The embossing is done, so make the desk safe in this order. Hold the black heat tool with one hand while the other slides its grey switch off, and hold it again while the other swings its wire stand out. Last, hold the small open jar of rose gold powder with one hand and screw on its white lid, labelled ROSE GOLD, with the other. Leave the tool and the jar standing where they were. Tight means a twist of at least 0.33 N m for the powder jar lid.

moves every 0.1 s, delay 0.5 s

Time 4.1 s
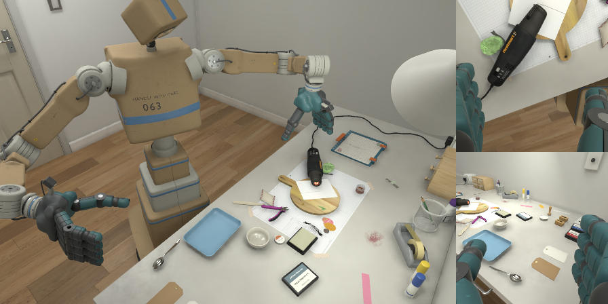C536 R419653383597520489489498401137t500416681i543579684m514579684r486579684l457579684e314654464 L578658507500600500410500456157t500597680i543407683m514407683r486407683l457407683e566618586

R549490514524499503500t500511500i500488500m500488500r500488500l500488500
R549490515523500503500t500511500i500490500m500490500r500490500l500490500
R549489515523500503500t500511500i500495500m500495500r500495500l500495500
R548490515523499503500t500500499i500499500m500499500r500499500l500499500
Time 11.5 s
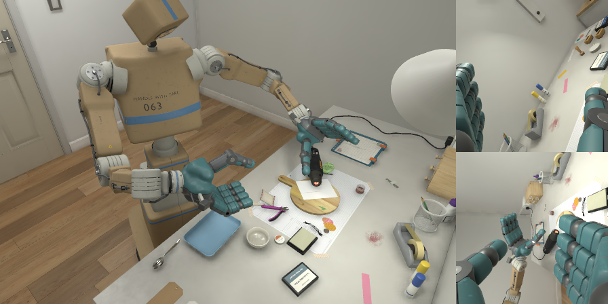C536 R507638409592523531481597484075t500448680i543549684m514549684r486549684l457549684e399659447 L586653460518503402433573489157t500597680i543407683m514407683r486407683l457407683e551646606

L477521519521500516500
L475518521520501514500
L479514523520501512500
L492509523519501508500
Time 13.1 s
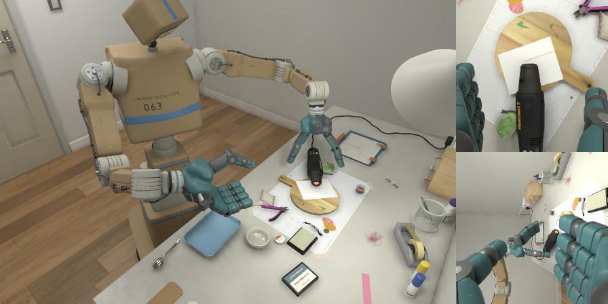C536 R507638409592523531481597484075t500448680i543549684m514549684r486549684l457549684e399659447 L588679489505593464402513518157t500597680i543407683m514407683r486407683l457407683e562629592

L503490513506500502500
L502491512506500501500
L501492511505500501500
L500492508504500501500
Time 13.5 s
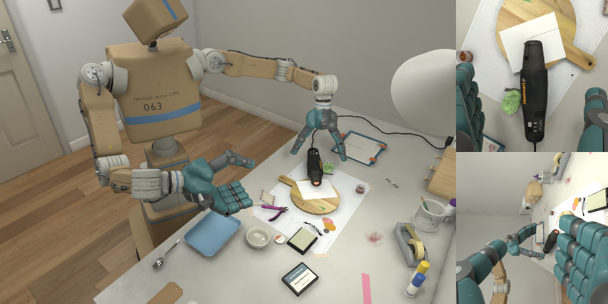C536 R507638409592523531481597484075t500448680i543549684m514549684r486549684l457549684e399659447 L592676497504598479402507518157t500597680i543407683m514407683r486407683l457407683e563627589

L500493507503500501500
L499495505
L499496504501500500500
hold
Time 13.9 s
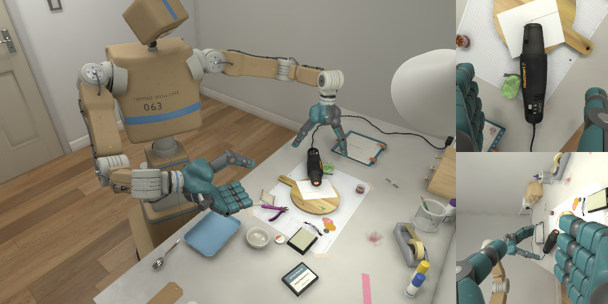C536 R507638409592523531481597484075t500448680i543549684m514549684r486549684l457549684e399659447 L594672502500599488402503518157t500597680i543407683m514407683r486407683l457407683e564625586

hold
hold
hold
hold
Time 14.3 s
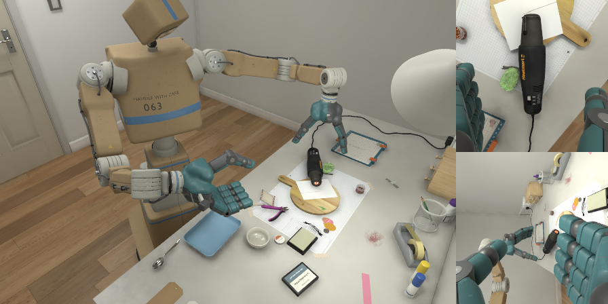C536 R507638409592523531481597484075t500448680i543549684m514549684r486549684l457549684e399659447 L594670505499600493402500518157t500597680i543407683m514407683r486407683l457407683e565625585

L498497502
L497496503
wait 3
L499503501t500497500i500503500m500503500r500503500l500503500
L499508501t500491500i500509500m500509500r500509500l500509500
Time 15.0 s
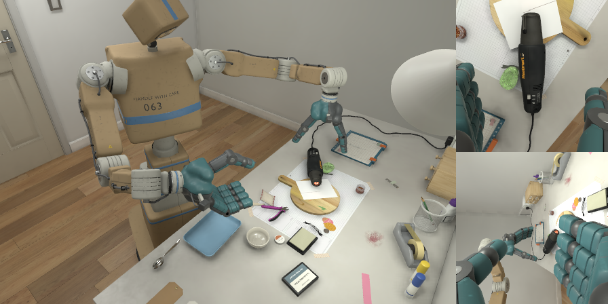C536 R507638409592523531481597484075t500448680i543549684m514549684r486549684l457549684e399659447 L594670505499600493402500518157t500597680i543407683m514407683r486407683l457407683e565625585

L498512502t500488500i500512500m500512500r500512500l500512500
L499514502t500489500i500511500m500511500r500511500l500511500
L498513501t500490500i500511500m500511500r500511500l500511500
L498509501t500490500i500511500m500511500r500511500l500511500
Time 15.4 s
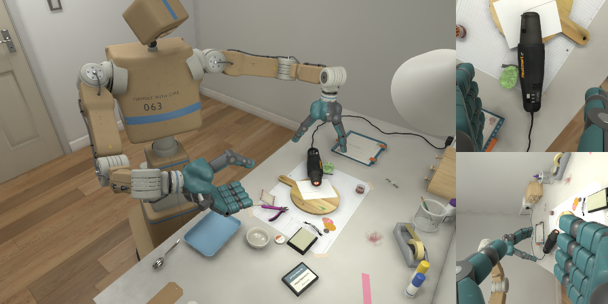C536 R507638409592523531481597483075t500448680i543549684m514549684r486549684l457549684e399659447 L594670506499600493402500518157t500597680i543407683m514407683r486407683l457407683e565624586

L498504501t500490500i500511500m500511500r500511500l500511500
Lt500491499i500511500m500511500r500511500l500511500
Lt500491499i500511500m500511500r500511500l500511500
Lt500491499i500511500m500511500r500511500l500511500
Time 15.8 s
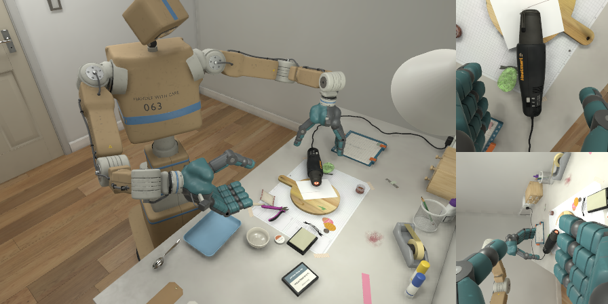C536 R507638409592523531481597483075t500448680i543549684m514549684r486549684l457549684e399659447 L594675506499600493402500518142t500586681i543419684m514419684r486419684l457419684e564627586

Lt500490500i500511500m500511500r500511500l500511500
Lt500489500i500504500m500504500r500504500l500504500
Lt500489500i500504500m500504500r500504500l500504500
Lt500498500i500501500m500501500r500501500l500501500
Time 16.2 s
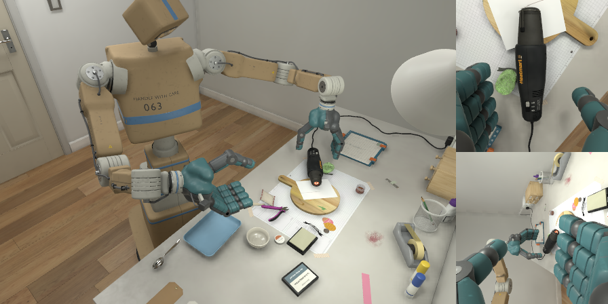C536 R507638409592523531481597483075t500448680i543549684m514549684r486549684l457549684e399659447 L594679505499600493402500518118t500575681i543432684m514432684r486432684l457432684e563630586

Lt500491500i500506500m500506500r500506500l500506500
Lt500497500i500503500m500503500r500503500l500503500
Lt500493500
L499499501t500482498i500507499m500507499r500507499l500507499
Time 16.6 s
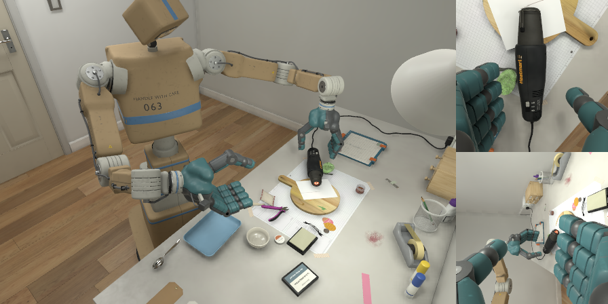C536 R507638409592523531481597483075t500448680i543549684m514549684r486549684l457549684e399659447 L594679505499600493402500518096t500565681i543443684m514443684r486443684l457443684e563630586

L499501501t500499500i500500499m500500499r500500499l500500499
L499505501t500503500i500498500m500498500r500498500l500498500
L499510501
L499515501
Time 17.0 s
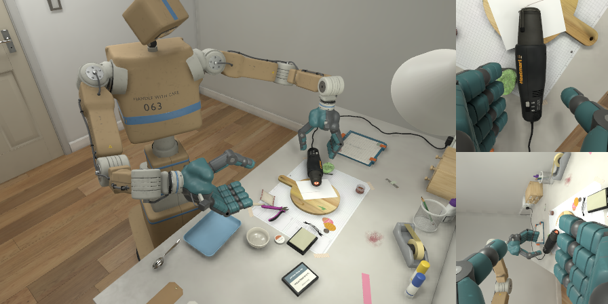C536 R507638409592523531481597484075t500448680i543549684m514549684r486549684l457549684e399659447 L594679505499600493402500518085t500558681i543447684m514447684r486447684l457447684e563630586

L499519500
L498521500
L498522500
L499521500
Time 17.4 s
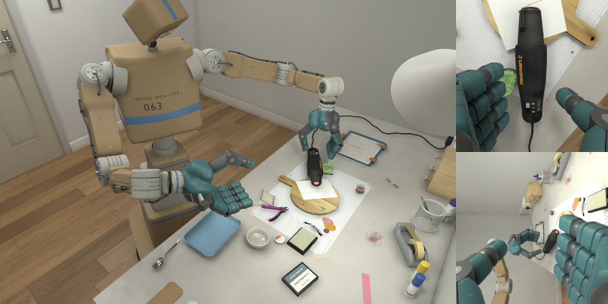C536 R507638409592523531481597483075t500448680i543549684m514549684r486549684l457549684e399659447 L594680505499600493402500518078t500552680i543449683m514449683r486449683l457449683e563631586

L499518500
L499513500
L499507501
L499503501
